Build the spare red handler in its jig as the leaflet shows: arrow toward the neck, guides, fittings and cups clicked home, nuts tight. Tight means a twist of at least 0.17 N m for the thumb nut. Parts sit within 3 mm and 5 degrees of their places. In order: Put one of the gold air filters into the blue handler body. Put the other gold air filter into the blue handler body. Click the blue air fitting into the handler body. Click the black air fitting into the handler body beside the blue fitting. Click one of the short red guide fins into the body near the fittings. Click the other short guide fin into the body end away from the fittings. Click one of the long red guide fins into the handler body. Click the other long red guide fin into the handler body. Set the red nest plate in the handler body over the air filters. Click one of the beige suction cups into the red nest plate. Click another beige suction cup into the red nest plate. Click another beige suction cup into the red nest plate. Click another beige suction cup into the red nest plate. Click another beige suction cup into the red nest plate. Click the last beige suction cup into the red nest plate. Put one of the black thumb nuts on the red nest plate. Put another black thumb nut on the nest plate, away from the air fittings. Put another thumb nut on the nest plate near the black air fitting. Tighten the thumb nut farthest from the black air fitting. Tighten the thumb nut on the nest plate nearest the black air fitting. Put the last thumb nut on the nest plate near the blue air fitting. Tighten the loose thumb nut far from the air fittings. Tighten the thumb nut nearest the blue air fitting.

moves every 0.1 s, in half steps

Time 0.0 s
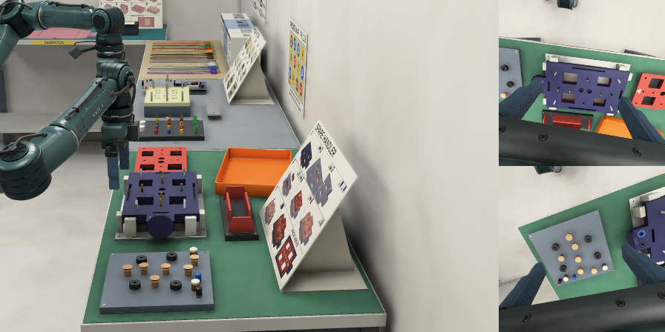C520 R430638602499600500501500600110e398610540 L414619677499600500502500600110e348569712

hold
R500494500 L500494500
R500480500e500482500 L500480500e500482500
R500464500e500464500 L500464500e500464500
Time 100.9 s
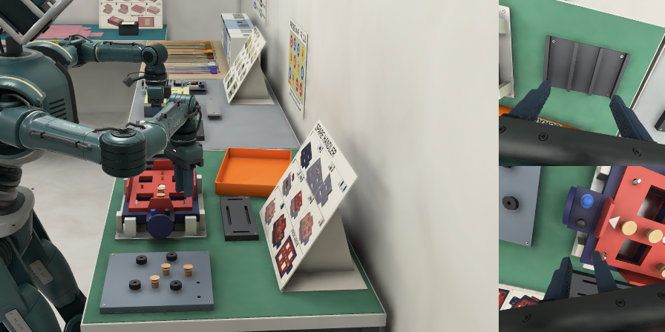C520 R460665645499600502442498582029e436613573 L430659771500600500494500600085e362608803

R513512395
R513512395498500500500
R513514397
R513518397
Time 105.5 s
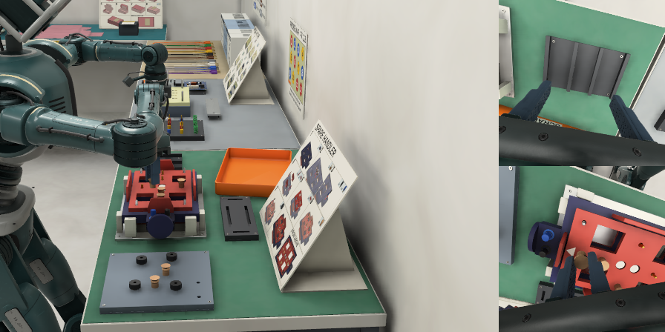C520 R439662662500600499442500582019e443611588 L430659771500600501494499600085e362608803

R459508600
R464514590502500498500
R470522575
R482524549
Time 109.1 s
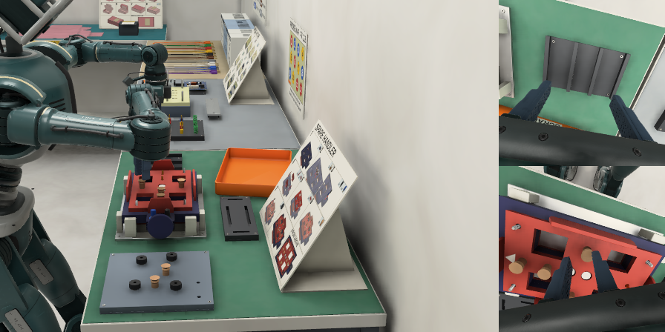C520 R430667681498600502442497582030e446615606 L430659772500600501494500600085e362608803

R524486413e486486409
R527494401498500500500e479488399
R527500399e469494394
R527502399 Le502502500
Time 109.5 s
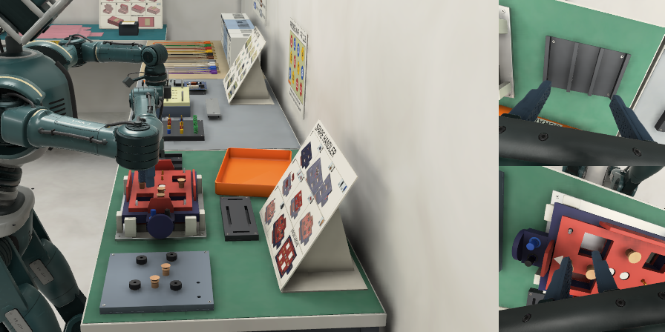C520 R436665660498600502442497582030e441613584 L430659771500600500494500600085e362608803

R527504399
R527508397498500500500
R527508399
R527510399e436490421
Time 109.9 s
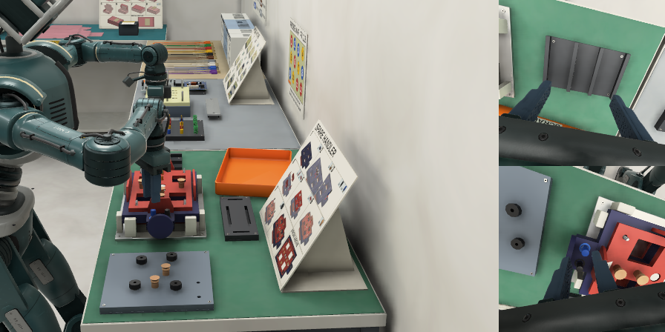C520 R442666638498600502442497582030e429614563 L430659771501600501494500600085e362608803

R527512399498500500500
R529514397
R527518399
R527522399498500500500
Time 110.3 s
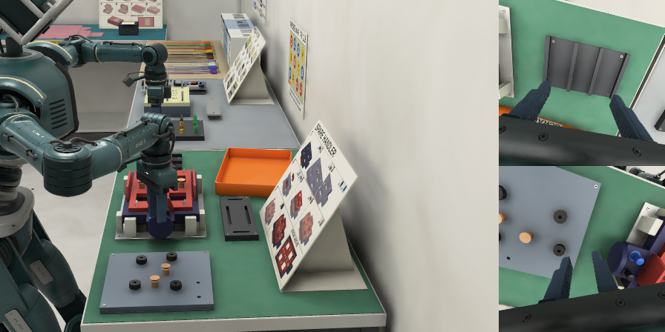C520 R448669616498600502442497582030e414613549 L430659771501600501494499600085e362608803

R527526401
R524530411
R520534425
R515534447
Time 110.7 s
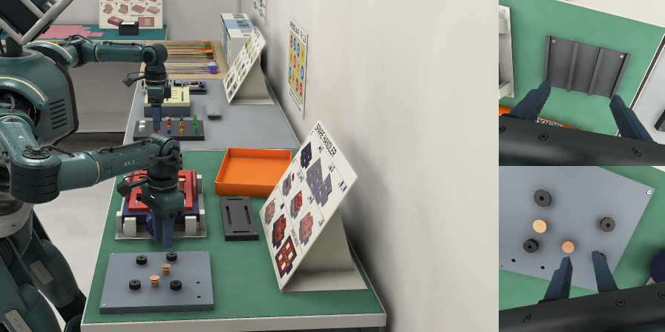C520 R453675597498600501442498582030e403613542 L430659771501600501494499600085e362608803

R507530470498500500500
R503520488
R500508496
hold
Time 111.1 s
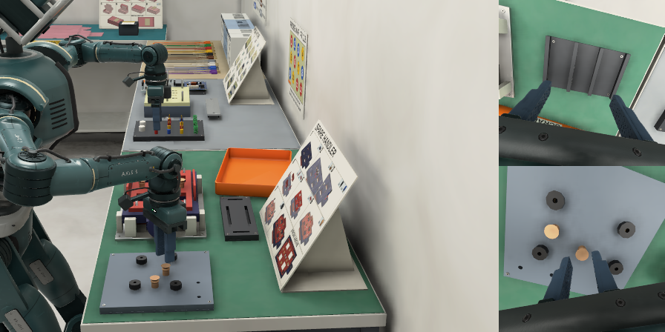C520 R454680592498600501442499581030e401614541 L430659771500600501494499600085e362608803

hold
hold
R502514502
R504528504500500498500
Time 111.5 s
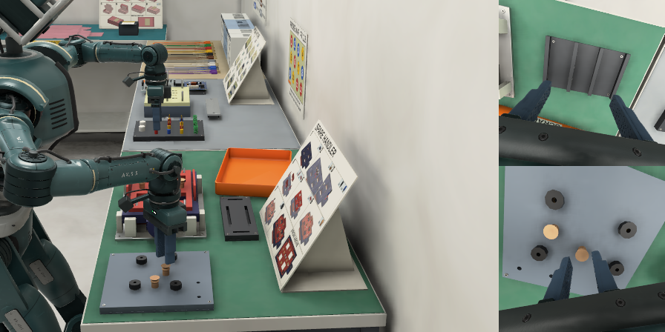C520 R454682593499600501442499582030e401614541 L430659771500600501494499600085e362608803

R502532502
R500526500
R500516500
hold
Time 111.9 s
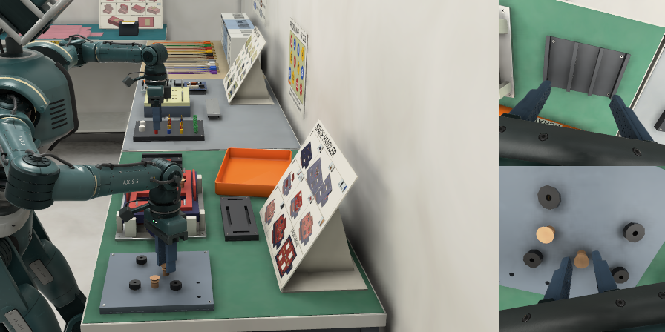C520 R454687593499600501442499582030e402616542 L430659771500600501494499600085e362608803

R500502500
R500500500500500500470
hold
R500500500
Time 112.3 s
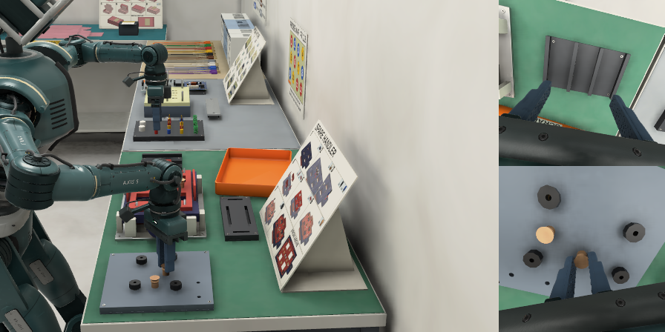C520 R454687593499600501442499582019e402616542 L430659771500600501494499600085e362608803

hold
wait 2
R500476500e498488498
R500450504e496480496
R497434522
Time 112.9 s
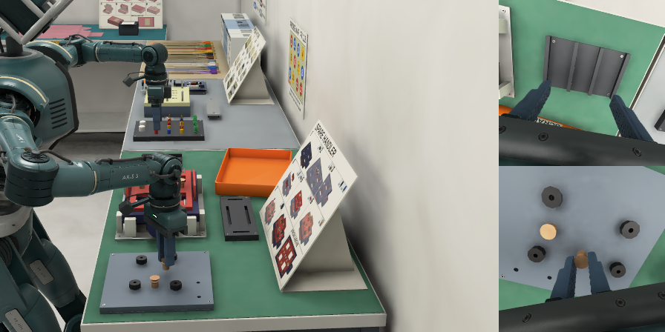C520 R454682593499600501442499582018e402614541 L430659771501600501494499600085e362608803

R494434546
R492442572
R491452592
R489464602
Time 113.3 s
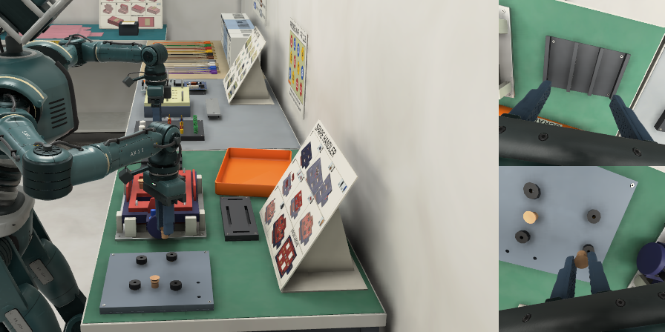C520 R453669608499600500442499582018e410612546 L430659771500600501494499600085e362608803

R489472602500502500500e573492554
R487478603
R487482605
R489486608
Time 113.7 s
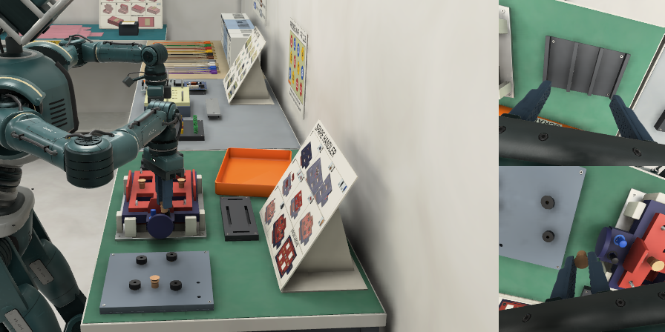C520 R450664630499600500443500582018e426611560 L430659771500600501494499600085e362608803

R489488606
R487490605
R487492605e551492595
R487496607
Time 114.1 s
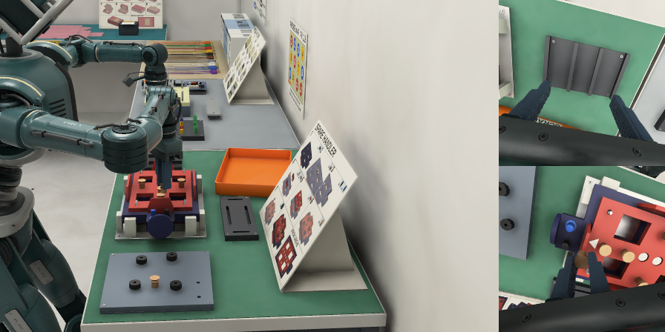C520 R447661653499600500443500582018e440611579 L430659771500600501494499600085e362609803

R487498607
R489500606
R489502606
R487508607
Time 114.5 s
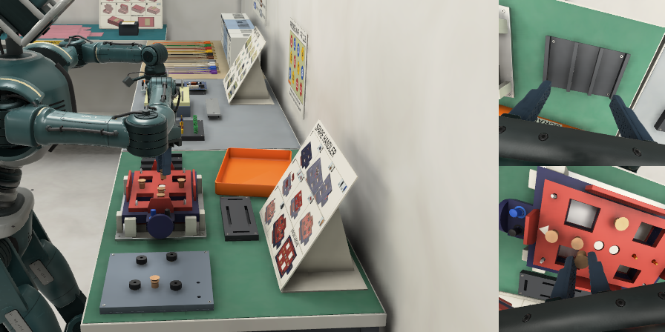C520 R445661677499600500443500582018e446611602 L430659771500600501494499600085e362609803

R487512605
R489518592
R492522574e492506572
R496522548e494502542
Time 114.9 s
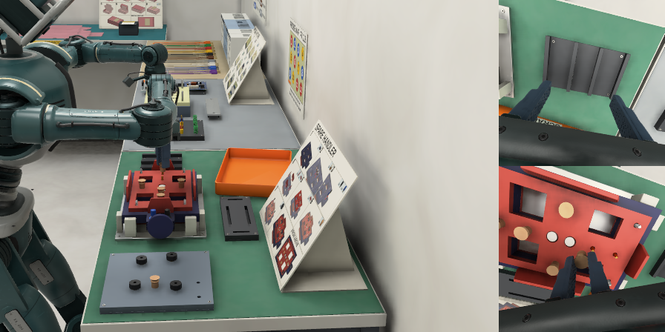C520 R442665697499600499443500582018e446612623 L430659771500600501494499600085e362608803

R499520524e497504520
R502514508e498508506
Re500504500 Le500494500
hold
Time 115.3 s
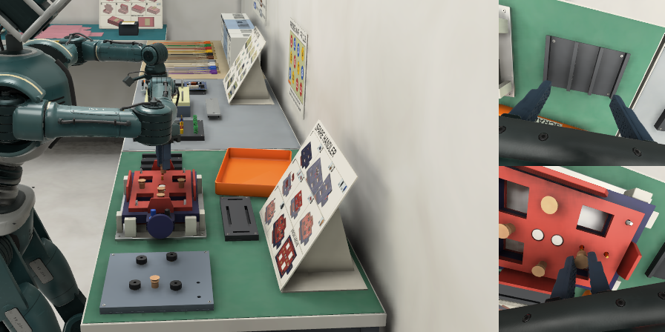C520 R442668700499600500443499582018e445613626 L430658771501600501494499600085e362607803

R500502500
hold
R498502500
R496504498502500500500
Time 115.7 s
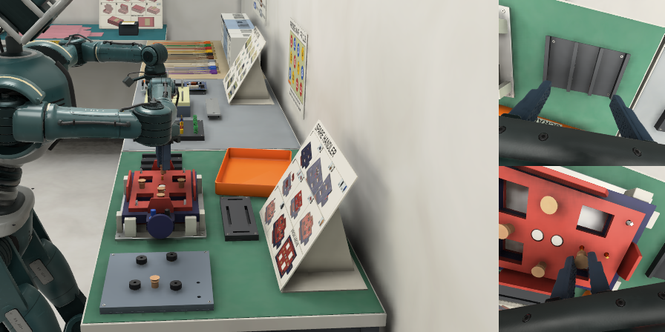C520 R442668700499600500443500582018e445613626 L430659771501600501494499600085e362608803

R496504498
R498504498
R498506500
R498508500
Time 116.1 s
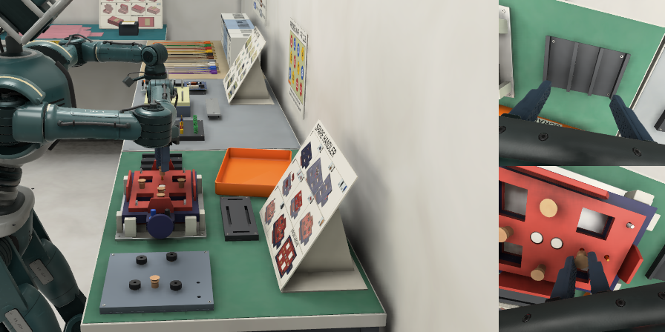C520 R441669700499600501443499582018e445614625 L430659771500600501494499600085e362608803

R500510500
R500514500
R500518500
R500516500
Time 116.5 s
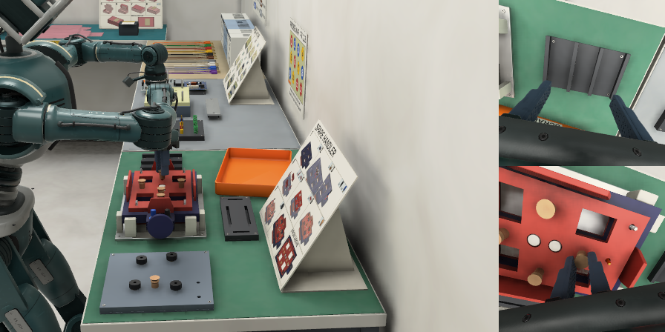C520 R441672700499600501443499582018e445616625 L430659771500600501494499600085e362608803

R500510500
hold
hold
R500500500
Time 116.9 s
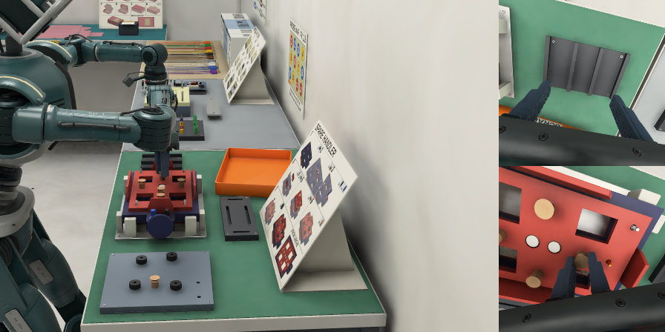C520 R441673700499600501443499582018e445616625 L430659771500600501494499600085e362608803

R500496500
hold
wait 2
R500494500500500500514
R500494500500500500512
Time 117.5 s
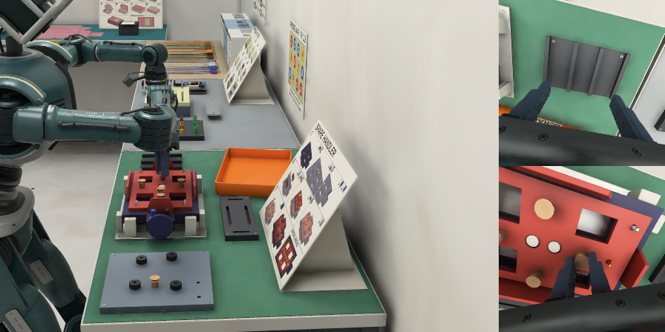C520 R441672700499600501443499582023e445616625 L430659771500600501494499600085e362608803

hold
R500502500
R500494500
R500478500
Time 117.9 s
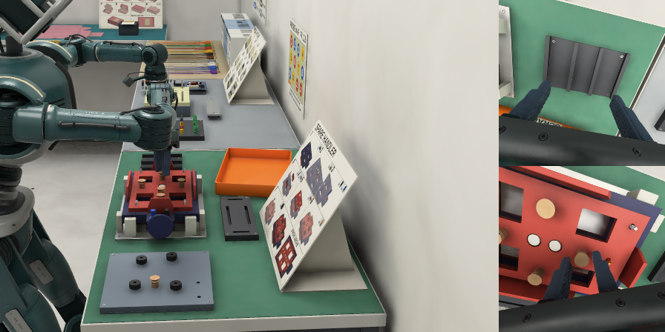C520 R441671700499600501443499582030e445616625 L430659771500600501494499600085e362608803

R501468486
R502468460
R505474430
R507482408e504490410
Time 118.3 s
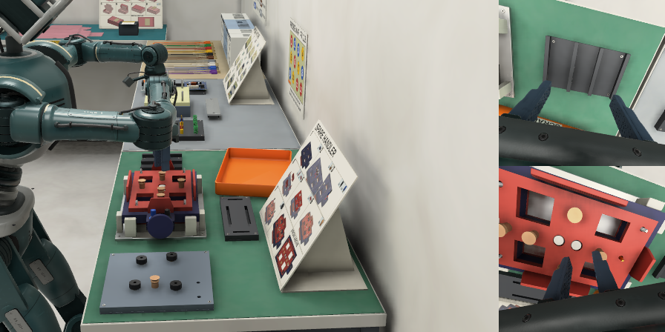C520 R442664689500600501443499582030e446613617 L430659771500600501494500600085e362608803

R507490396e499488398
R507494392
R507498392
R507500392
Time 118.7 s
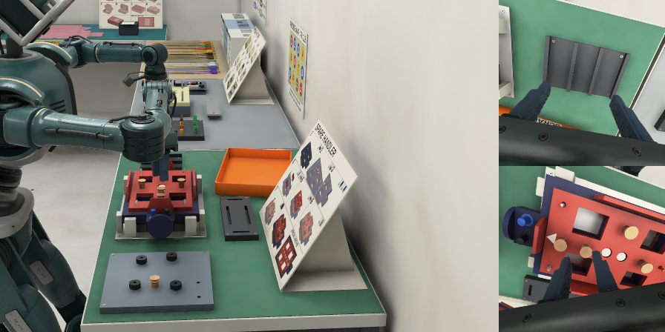C520 R444663666500600501443499582030e444612593 L430659772501600501494499600085e362609803

R507504390
R509506392
R509508392
R507508394e440498409
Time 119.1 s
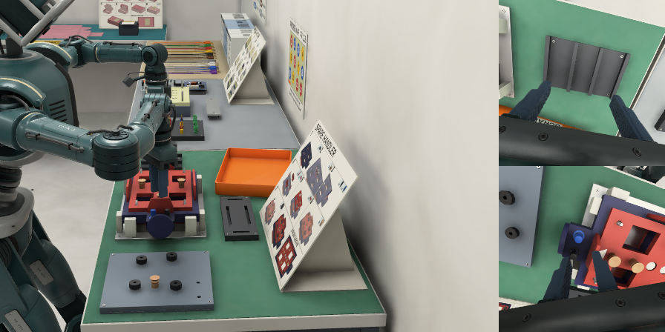C520 R445664642499600502443498582030e435613571 L430659771500600500494500600085e362609803

R507508392e432490411
R507510392
R507512392
R507512394
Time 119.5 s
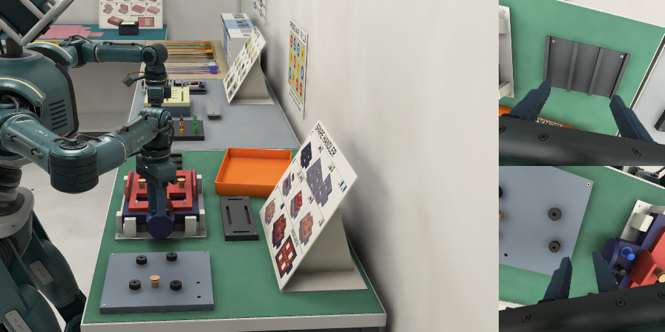C520 R447667619499600502443498582030e418612552 L430659771500600501494500600085e362609803

R507516392498500500500
R509518394
R509522394
R507526394
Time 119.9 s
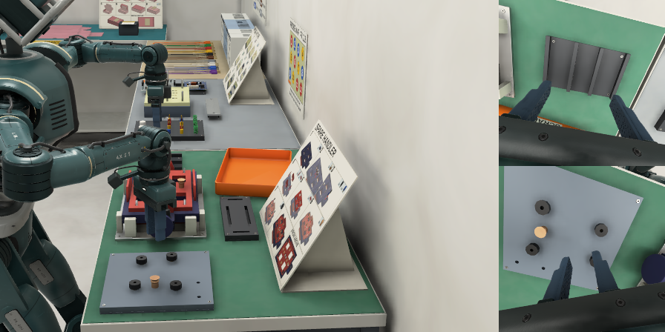C520 R448671596499600501443499582030e401612541 L430659771500600501494500600085e362609803

R507530404
R506532420
R503532440
R502528466
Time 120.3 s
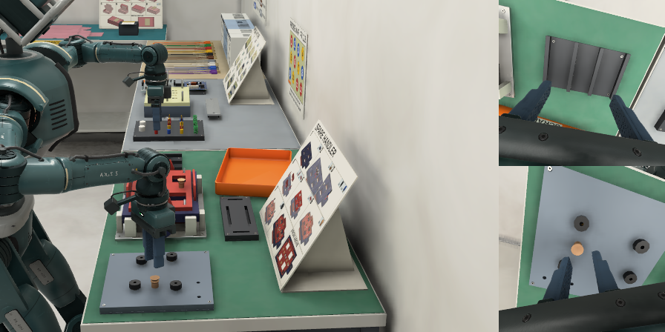C520 R449678580500600501443499582030e390611537 L430659771500600501494499600085e362609803

R501520486
hold
hold
hold
hold
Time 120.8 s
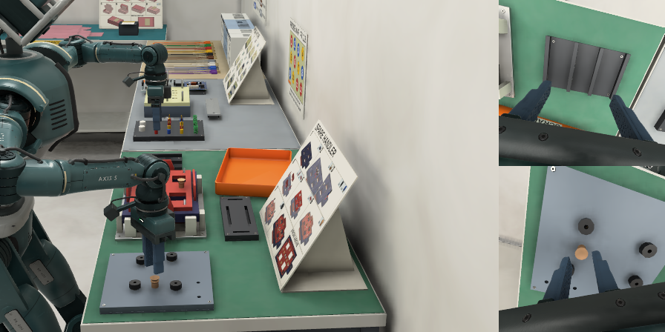C520 R449680579500600501443499582030e389612537 L430659771500600501494499600085e362609803

R502516500498498502500
R502530500
R502534500e512500503
R500528500
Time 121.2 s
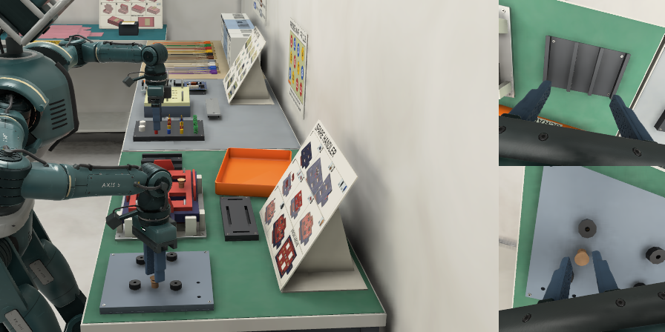C520 R450685579499600500442499581030e391612537 L430659771500600501494499600085e362609803

R500518500
hold
hold
R500500500500500500470
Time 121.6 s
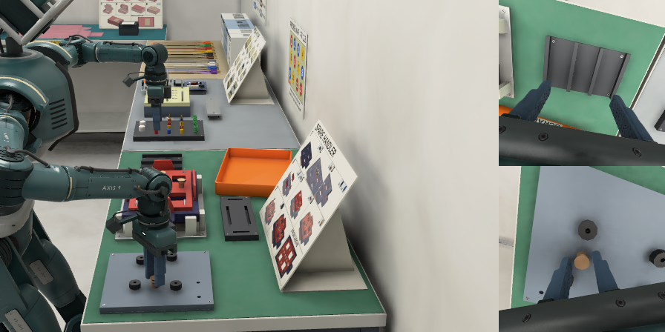C520 R450687579499600500442499582030e391612537 L430659771500600501494499600085e362608803

hold
hold
hold
hold
hold
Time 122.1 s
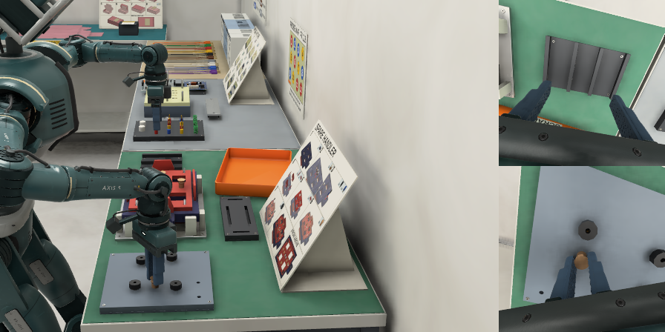C520 R450687579499600500442499582018e391612537 L430659771500600501494499600085e362608803

R500476500
R500452504
R499442526
R495446552
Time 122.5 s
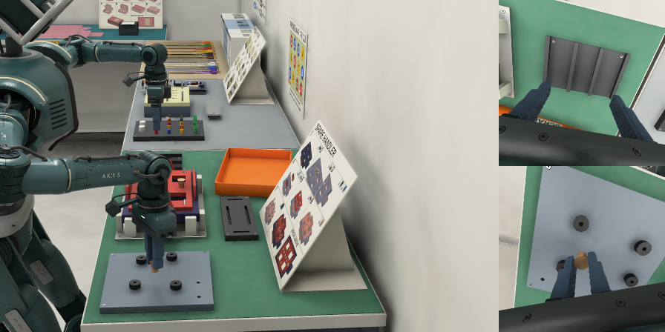C520 R449677583499600500442499582018e391611537 L430659771501600501494499600085e362608803

R496454576
R493462594
R493470602
R493474604
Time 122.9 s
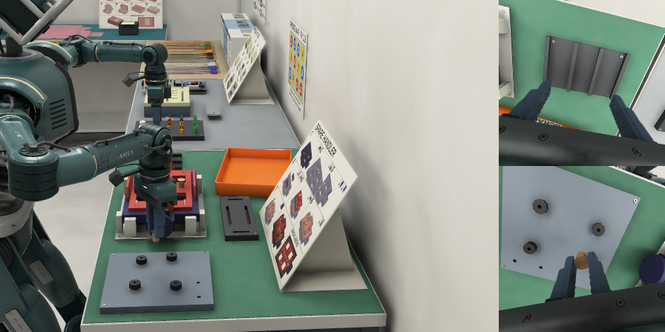C520 R448669603499600500442500581018e403612542 L430659771500600501494499600085e362608803

R493478604e578498544
R491480606e580494552
R491482608
R493484608
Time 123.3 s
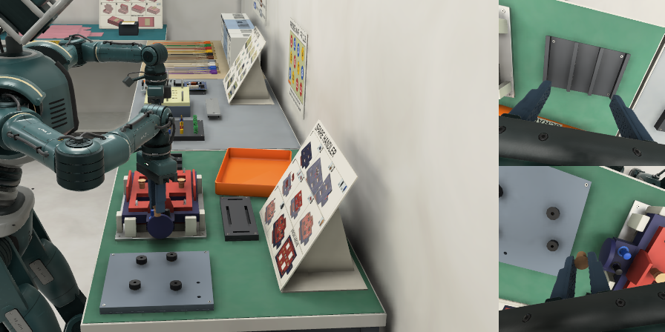C520 R446665627498600499442500581018e421612554 L430659771500600501494499600085e362608803

R493486606
R491488606
R491490608e563494595
R493490608e555492599
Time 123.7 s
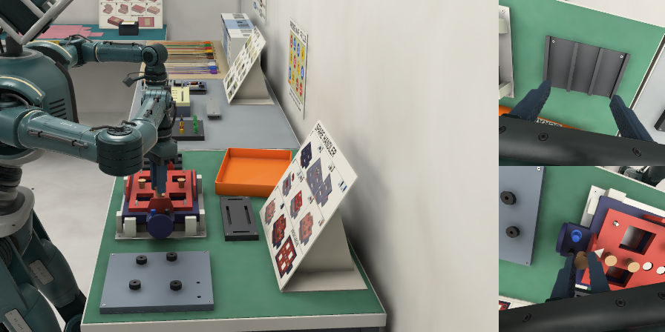C520 R445662650498600499442500581018e436611573 L430659771500600501494499600085e362608803

R491492608e547492602
R491494608
R491494608
R491496606
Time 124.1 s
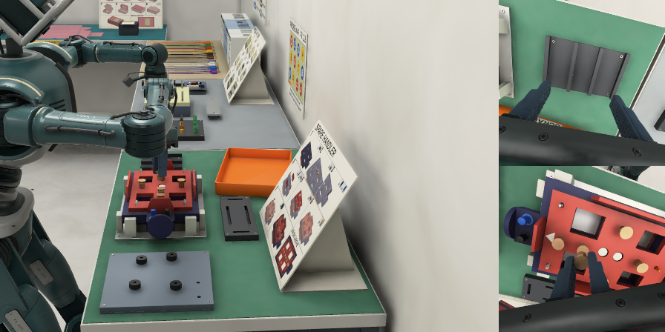C520 R443661673498600499442500581018e445610596 L430659771500600501494499600085e362609803

R493500606
R493504608
R491508606
R491514604
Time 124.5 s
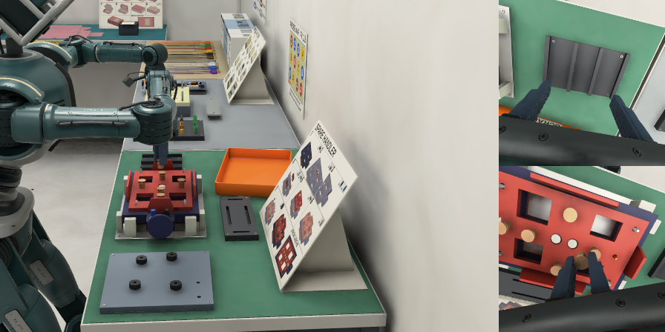C520 R441662697498600499442500582018e446611620 L430659771500600501494499600085e362609803

R494520590
R496526574e482508571
R500528546e488504541
R501526522e493510522
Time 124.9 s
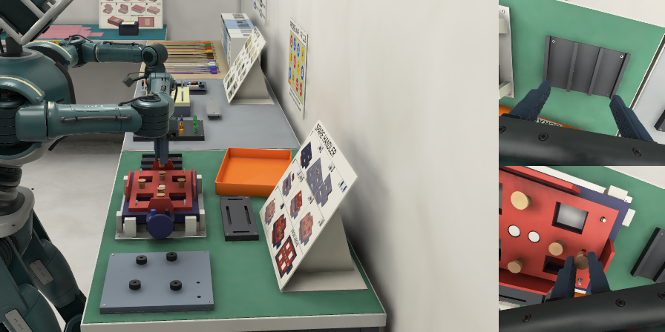C520 R440668710499600499442500582018e443612636 L430659771500600501494499600085e362608803

R502516506
hold
hold
hold
R502498500500500502500
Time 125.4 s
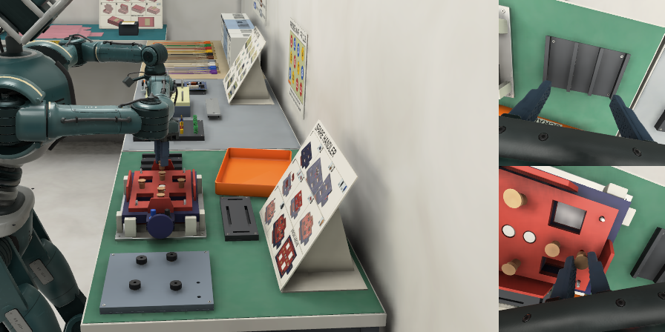C520 R440669711499600500442500581018e442614636 L430659771500600501494499600085e362608803

R502500500502500502500
hold
R502502500502500500500
R500502500
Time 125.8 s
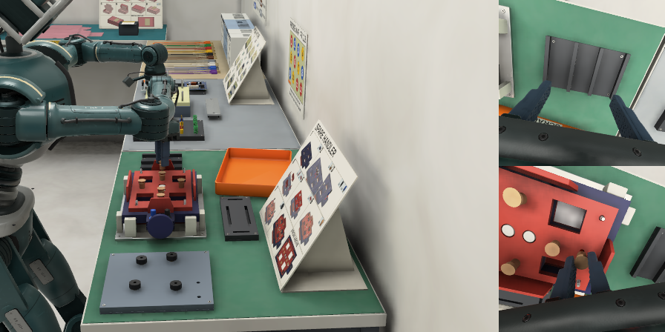C520 R440669711498600501442498581018e443614636 L430659771500600501494499600085e362608803

R500506500
R500512500
R500516500
R500516500
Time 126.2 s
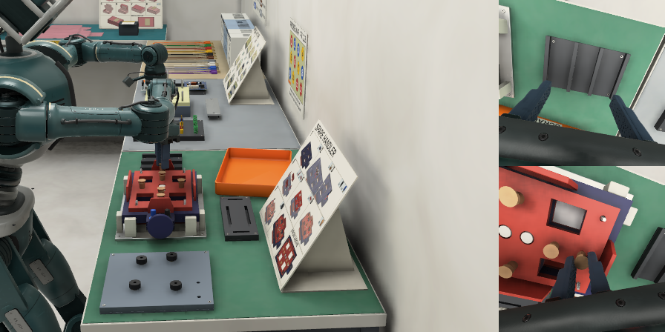C520 R440671711498600501442498581018e443615635 L430659771500600501494499600085e362608803

R500516500
R500510500
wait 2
R500500498
R500496498
hold
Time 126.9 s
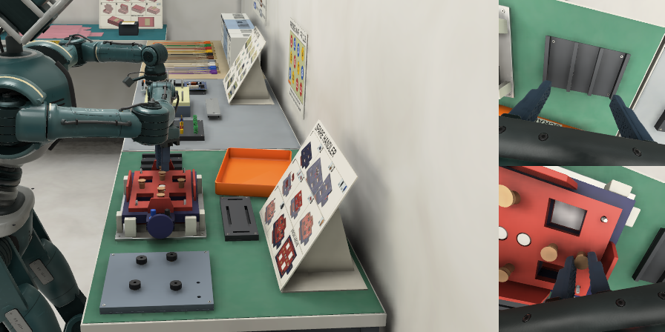C520 R440673711498600501442498581018e442616635 L430659772500600501494499600085e362608803

hold
hold
R500496498500500500515
R500496498500500500512
hold
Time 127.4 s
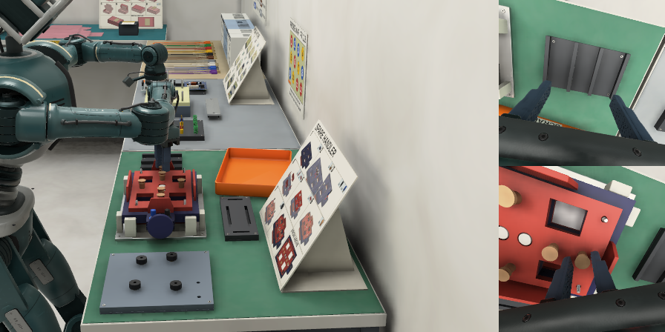C520 R440672711498600501442498581030e443616635 L430659771501600501494499600085e362608803

hold
R500492502
R500476500
R503466486500498500504
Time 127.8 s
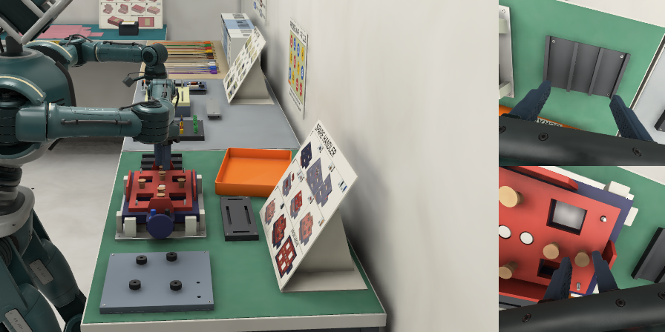C520 R440670711498600501442498581030e443615635 L430659771500600501494499600085e362608803

R506468462500492500500
R509474436500488500500
R512480414500484500500e516488415
R515488403500482500500e513488405 Le502500500
